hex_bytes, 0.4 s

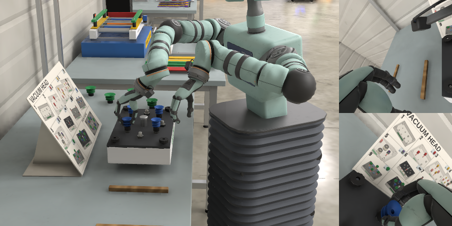R -140 605 1460, 0 100 0, -97 0 23, 20, tips 14 23 104, 20 56 105, 5 56 105. L 39 532 1317, 0 100 0, 69 0 73, 43, tips 13 -12 104, 20 -67 105, 5 -67 105. Base. Camera 750, 0 37 93, 100 0 0

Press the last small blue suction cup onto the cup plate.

7FC7FE7FD800800800ADC80675A82080E85980F7FC8558118008057FD800800800774800800800800800800800800800800800800
